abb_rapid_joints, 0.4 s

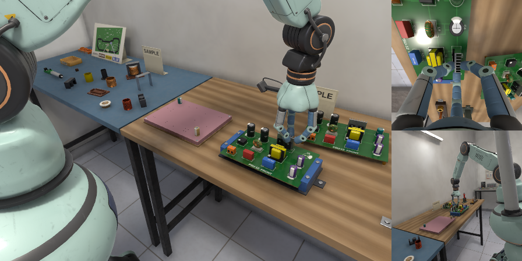R joints 15 42 93 3 37 0, 505 -145 73, 0 0 -100, 95 -31 1, 12, tips 0 -12 148, 13 9 147, -13 8 148. Torso joints 275. Base. Camera -7 -439 467, 49 67 -55, 78 -62 -6
MoveAbsJ [15.2,41.7,93.3,3.1,37.1,0.4], vmax, fine, tool0;
g_MoveTo 12.2;
Set_thumb [0.0,-11.6,148.2];
Set_index [12.5,8.7,147.4];
Set_middle [-13.3,8.0,148.4];
Set_torso [275.4];
Set_base [0.0,0.0,0.0];

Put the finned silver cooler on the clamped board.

MoveAbsJ [15.3,42.2,92.9,3.1,37.0,0.3], vmax, fine, tool0;
g_MoveTo 0.0;
Set_thumb [0.0,-5.0,145.4];
Set_index [7.4,3.2,144.7];
Set_middle [-10.0,4.9,146.6];
